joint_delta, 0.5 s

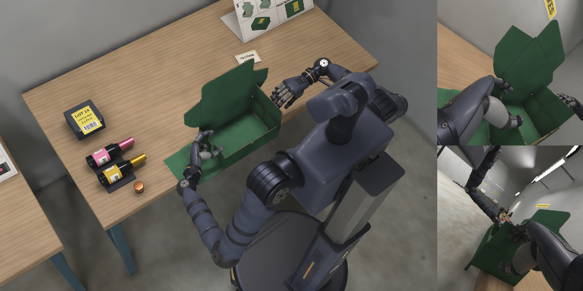R joints 6 47 -16 103 122 -71 -82, 396 -168 906, 1 64 -77, 1 77 64, 59, tips 15 10 125, 21 83 125, 4 85 125, -12 84 121, -27 86 109. L joints -8 28 -10 94 125 -46 -23, 438 126 864, -5 -99 -10, -99 6 -14, 59, tips 22 -11 124, 24 -86 125, 8 -86 125, -10 -41 65, -21 -39 59. Torso joints 713. Base. Camera -336 769 2502, 39 -34 -86, -60 -80 4

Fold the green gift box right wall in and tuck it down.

R547459409522394570561500t500500500i500500500m500499500r500500500l500500500 L502497500490501495495503t493502501i500500500m498500500r500500500l500500500 B500500500
